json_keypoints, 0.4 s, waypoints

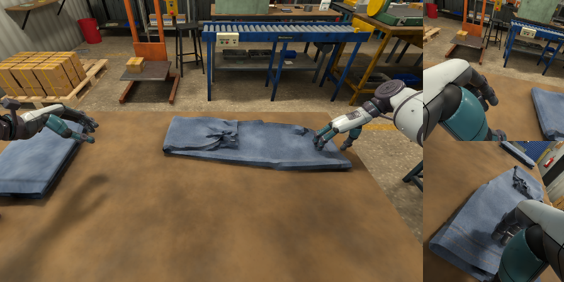R 800 -481 24, 0 7 -100, -1 100 7, 80, tips 21 8 153, 30 108 155, 6 108 155. L 716 389 171, 20 -65 -73, -95 -30 0, 45, tips 21 -25 153, 30 -91 155, 6 -91 155. Base. Head 0 43. Camera 220 0 593, 73 0 -68, 0 -100 0
{"right": {"points": [800.6, -490.0, 144.1, 800.7, -530.9, 20.8, 799.8, -431.5, 28.1], "thumb": [21.1, 7.8, 153.4], "index": [29.7, 107.8, 154.6], "middle": [5.7, 107.9, 154.7]}, "left": {"points": [692.2, 467.5, 259.0, 685.3, 379.6, 171.4, 747.6, 399.1, 171.2], "thumb": [21.0, -25.2, 153.3], "index": [30.0, -90.9, 154.8], "middle": [5.8, -90.8, 154.6]}, "base": [0.0, 0.0, 0.000], "head": [-0.001, 0.750]}

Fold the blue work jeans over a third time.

{"right": {"points": [800.7, -490.1, 138.3, 800.8, -531.3, 15.0, 799.9, -431.4, 22.3], "thumb": [21.2, 7.3, 153.4], "index": [29.7, 108.6, 154.6], "middle": [5.6, 108.3, 154.7]}, "left": {"points": [692.2, 467.5, 259.1, 685.2, 379.6, 171.4, 747.7, 399.1, 171.2], "thumb": [20.9, -25.3, 153.3], "index": [30.0, -90.7, 154.8], "middle": [5.9, -90.6, 154.3]}}
